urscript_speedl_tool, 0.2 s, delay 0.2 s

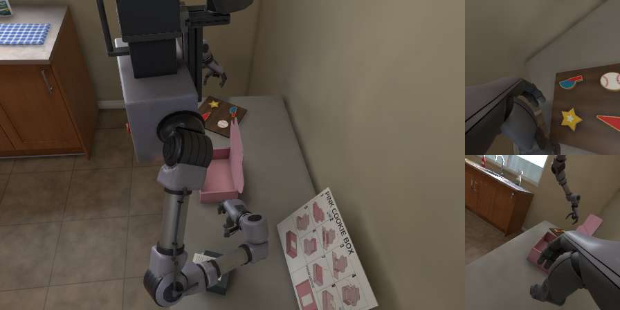R 57 1077 610, -26 96 14, -26 -21 94, 36, tips 15 21 124, 23 73 125, 5 73 125, -11 40 66, -27 38 59. L -10 1106 1425, -17 98 -3, -96 -17 -21, 73, tips 15 -3 124, 24 -90 125, 5 -91 125, -11 -40 66, -27 -38 59. Base. Camera 1252, 6 76 65, 100 -8 0

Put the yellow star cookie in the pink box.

speedl(in_tool([0.000, 0.000, 0.000, 0.00, 0.00, 0.00]), a=5) # right
rq_move(157) # right
set_thumb([0.000, 0.000, 0.000]) # right
set_index([0.000, 0.000, 0.000]) # right
set_middle([0.000, 0.000, 0.000]) # right
set_ring([0.000, 0.000, 0.000]) # right
set_little([0.000, 0.000, 0.000]) # right
speedl(in_tool([0.039, -0.007, 0.072, 0.29, 0.06, -0.44]), a=5) # left
rq_move(61) # left
set_thumb([0.000, 0.000, 0.000]) # left
set_index([0.000, 0.000, 0.000]) # left
set_middle([0.000, 0.000, 0.000]) # left
set_ring([0.000, 0.000, 0.000]) # left
set_little([0.000, 0.000, 0.000]) # left
set_base([0.000, 0.000, 0.00])
